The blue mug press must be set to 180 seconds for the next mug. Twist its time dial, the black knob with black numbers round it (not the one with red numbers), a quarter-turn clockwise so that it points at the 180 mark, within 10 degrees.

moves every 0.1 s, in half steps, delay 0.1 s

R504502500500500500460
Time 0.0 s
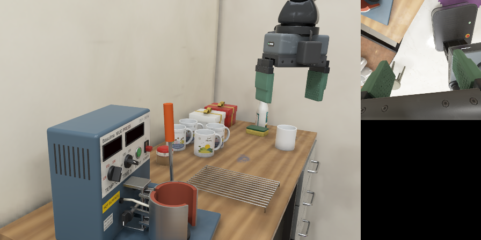C515 R553530395500600500596500530094e636468361

R497506504504496498460
R486514507510492497460
R471524510517486494500
R461530511522482491460
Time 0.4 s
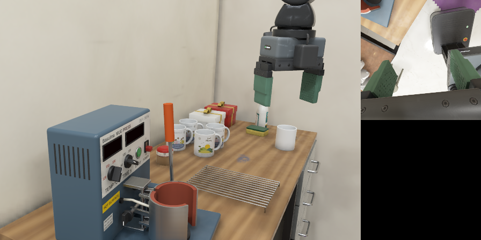C515 R551532396502600504594497533083e634469361

R454534512527480491460
R454536512530478492461
R455534513530478492500
R455534513528478493500
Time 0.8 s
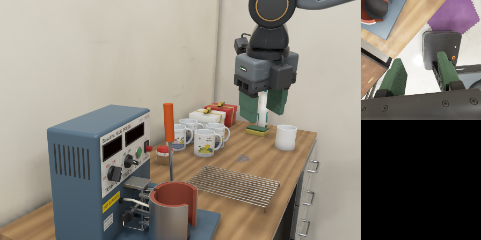C515 R541539398506597525588483545047e625472362

R455534513528478493500
R455532513529476495500
R454532512529476495500
R454530512527476496500
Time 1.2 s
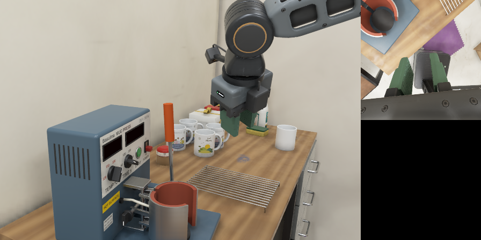C515 R531546400505589545578468554030e615477361

R454530512527476496500
R457530512529476495500
R457530512529474495500
R457528512526474494500
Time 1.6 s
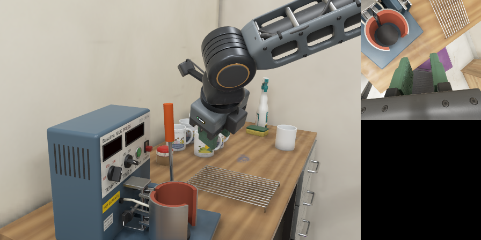C515 R520552402500578562566454559030e607482360

R459526512524474495500
R461524511525474496500
R462524510527474496500
R463524512526474494500
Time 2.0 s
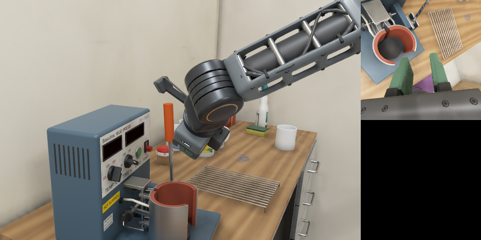C515 R511557404489566574553441561030e600488359

R464522513524472495500
R466518512524472495500
R470516511524472495500
R473516509523472493500
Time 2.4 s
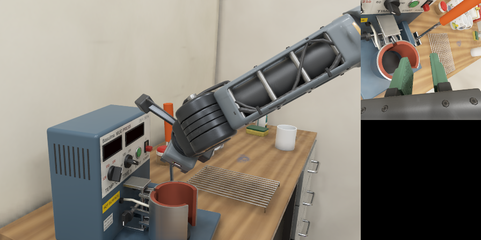C515 R503561406477553582538428558030e595493359

R476514510523472493500
R479512511521472492500
R483510511519474493500
R491506509516478492500
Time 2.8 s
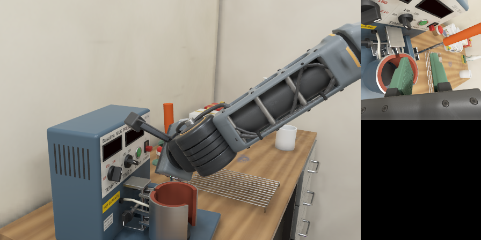C515 R497564408462542583522417552030e593496359

R497504508511486495500
hold
R505502502500498500500
hold
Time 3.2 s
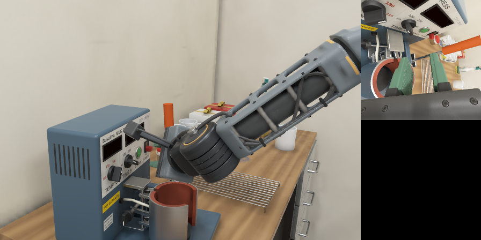C515 R495565409457538582516414548030e592497360

hold
R498506510
R489516519
R483526529
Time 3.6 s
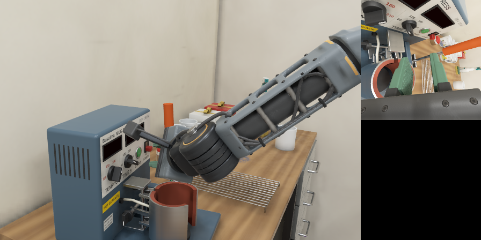C515 R494565409456538582515414548030e592497361

R477530534503500501500
R472530538
R470530539
R474524533500498500500
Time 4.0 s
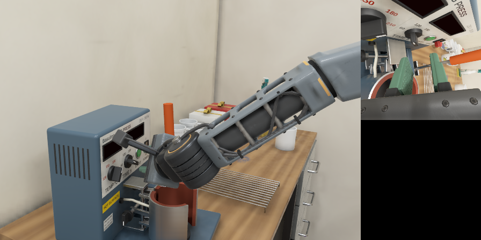C515 R488572416457537582516413548030e587505364

R482516527
R487508520
R494506514
R500504509
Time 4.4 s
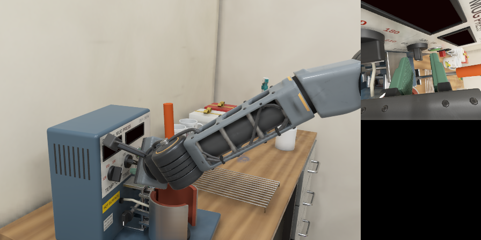C515 R482575421456537582515414548030e584513367

hold
hold
R509500500502500499470
hold
hold
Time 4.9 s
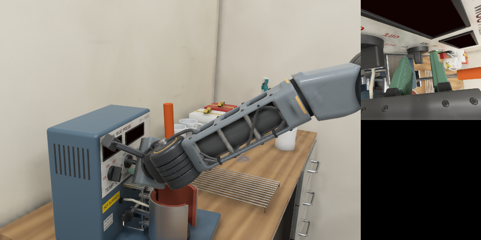C515 R482575422456537582515413548030e583515367

hold
hold
hold
hold
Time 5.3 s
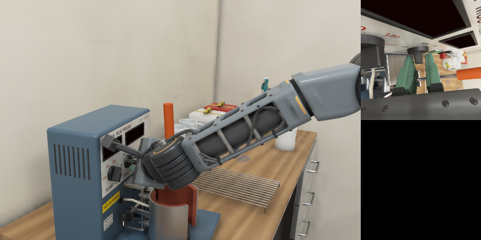C515 R482575422456537582514413547012e583515367

hold
hold
R508500503493500504500
R507502501483500506500
R507502501474500511500
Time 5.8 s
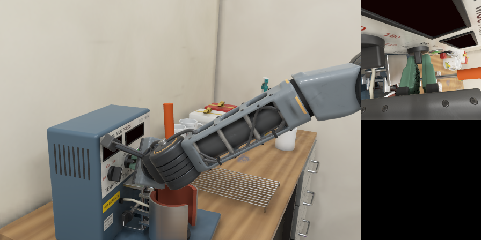C515 R482575422456538581515414549009e583515368

R507502501468500512500
R507504501464500513500
R507504501464500513500
R507504501464500513500
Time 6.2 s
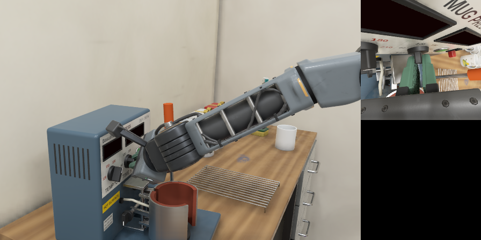C515 R482575421453552571521428567009e585511369

R507504501464498513500
R507504501464498513500
R507504501464498513500
R506504499466498512500
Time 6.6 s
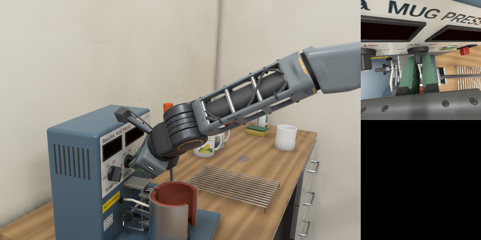C515 R482576421448565555526451583009e588508373

R506504499470498511500
R507504501472500512500
R507504501474500511500
R507504501474498511500
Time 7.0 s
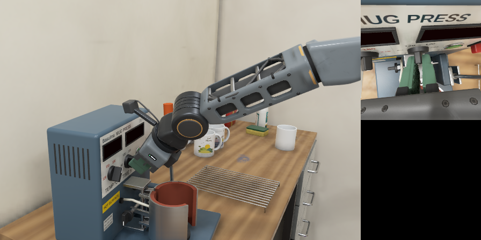C515 R481576421443572539529473592009e590506376

R507504501475498508500
R507504501475498508500
R507506501473500509500
R508506498470500511500
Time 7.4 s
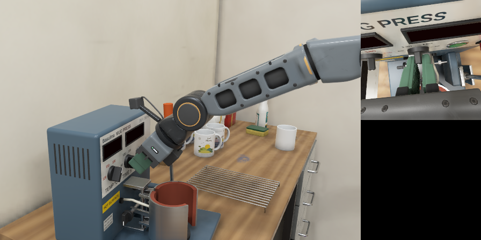C515 R481576420438574526530492595009e591506379

R508506498467498510500
R510506497465498511500
R510506497463498512500
R510506497463498512500
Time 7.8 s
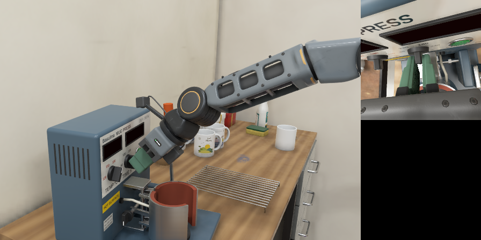C515 R481576420432573509530517594009e592508383

R510506497463498512500
R510506497465498511500
R510506497470498508500
R510506497482498504500
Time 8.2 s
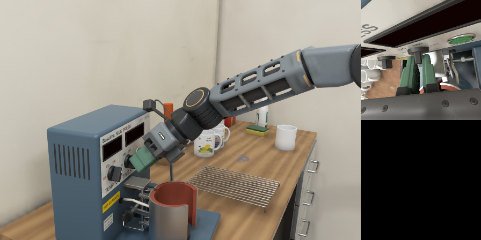C515 R481576419426566491528543586009e593511387

hold
R510506497497498499500
hold
R510506497499498498535
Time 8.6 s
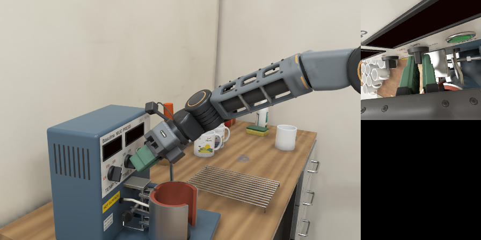C515 R481575419424564485526550582009e593512388

hold
hold
hold
R508502498
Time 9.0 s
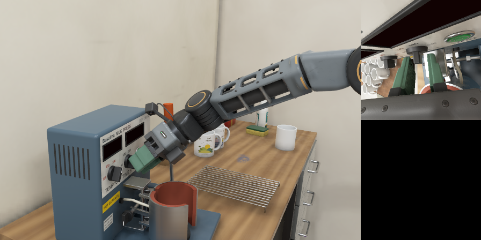C515 R481576419425564485527550582027e593512388

hold
hold
R518500496
R534494492
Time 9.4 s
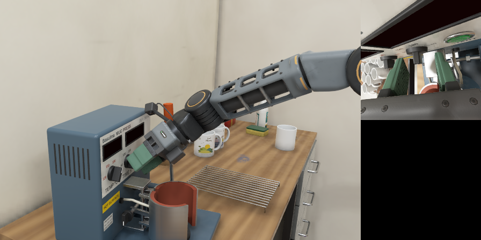C515 R481576419425564485526550582044e593512389

R556482488
R575470480
R585460473
R584454467
